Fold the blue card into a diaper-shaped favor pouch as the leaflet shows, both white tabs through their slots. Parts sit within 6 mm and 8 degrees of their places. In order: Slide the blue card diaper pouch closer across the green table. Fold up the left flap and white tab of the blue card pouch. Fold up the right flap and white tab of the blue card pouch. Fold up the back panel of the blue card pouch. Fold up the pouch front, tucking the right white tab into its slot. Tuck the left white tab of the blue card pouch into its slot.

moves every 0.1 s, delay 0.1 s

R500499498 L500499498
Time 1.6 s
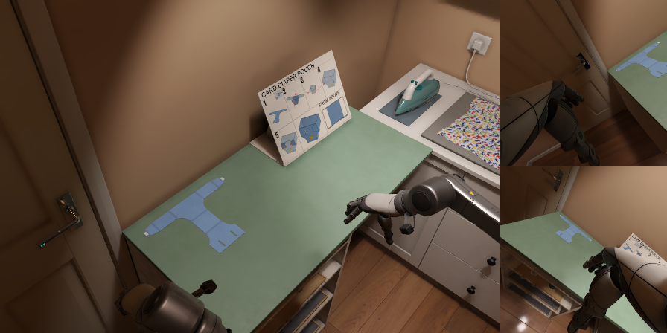C546 R579745426500600500424500565104t509490633i525612635m507613635r489613631e659701349 L450720348500600500576500435104t509510633i525388635m506387635r489387631e448707253

R500498498 L500498498
R500494499e499495502 L500494498e500495502
R501488499e499489502 L500488499e500490501
R501483498e499484502 L500483498e500484501
R500479498e499481502 L501479498e500481502
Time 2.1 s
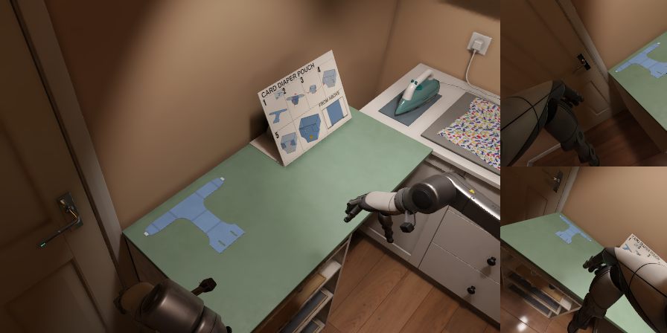C546 R579743426500600500424500565104t509490633i525612635m507613635r489613631e659699349 L450717348500600500576500435104t509510633i525388635m506387635r489387631e448704253

R500474498e498478502 L500475498e501478502
R500472499e498477502 L500472499e502477503
R500474499e499478502 L500475498e501478502
R500477498e499479502 L501478498e500479501
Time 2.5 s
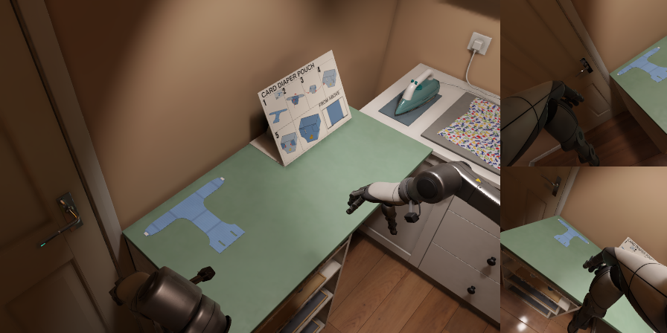C546 R579733426500600500424500565104t509490633i525612635m507613635r489613631e659690349 L450707348500600500576500435104t509510633i525388635m506387635r489387631e449695253

R500478498e499479501 L500479498e500480501
R500477498e499479501 L500478498e500480502
R500478499e499479502 L500479498e500480502
R500478499e499479502 L500478498e500480502
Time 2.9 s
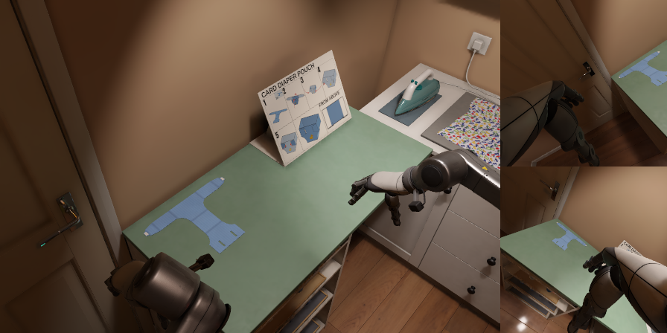C546 R579725426500600500424500565104t509490633i525612635m507613635r489613631e658681349 L450699348500600500576500435104t509510633i525388635m506387635r489387631e449686253

R501479498e499480502 L500479498e500480501
R501479498e500480502 L500480499e500481501
R500478498e499480502 L500479498e500480502
R500479499e499480503 L500479498e500480502
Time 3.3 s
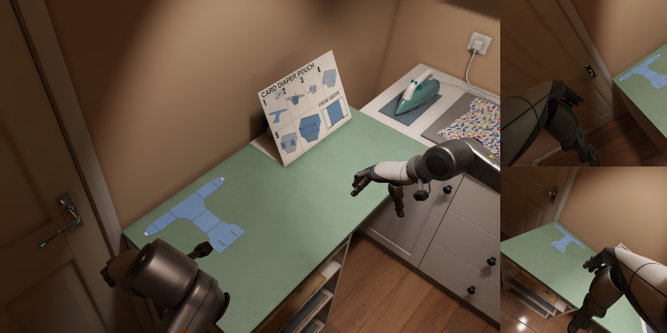C546 R579715426500600500424500565104t509490633i525612635m507613635r489613631e659672349 L450690348500600500576500435104t509510633i525388635m506387635r489387631e449678253

R500479498e499479502 L501478498e500480502
R500478498e499479502 L501478498e500480502
R500477498e499479502 L500479498e500480502
R500477498e499479502 L500478498e500480501
